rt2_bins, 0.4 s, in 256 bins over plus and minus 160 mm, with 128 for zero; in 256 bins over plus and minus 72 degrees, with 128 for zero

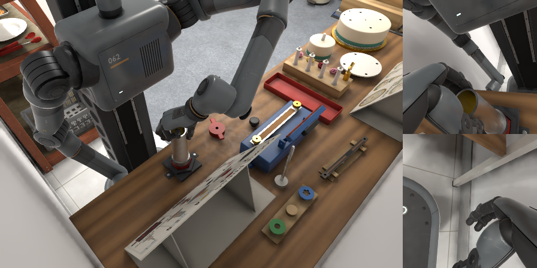R 95 -216 371, -46 5 -88, 69 -61 -39, 66, tips 16 5 124, 27 88 125, 6 88 125, -13 40 67. L 317 -28 957, -3 4 -100, 77 64 0, 40, tips 17 -18 123, 26 -75 124, 6 -74 124, -13 -40 59. Base. Camera 764 -356 1621, -47 44 -77, 70 71 -2

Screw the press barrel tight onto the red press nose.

0 128 128 128 128 128 128 78 128 128 128 128 128 128 128 128 128 128 128 128 127 128 128 128 128 55 188 128 128 128 128 128 128 128 128 128 128 127 127 128 128 128
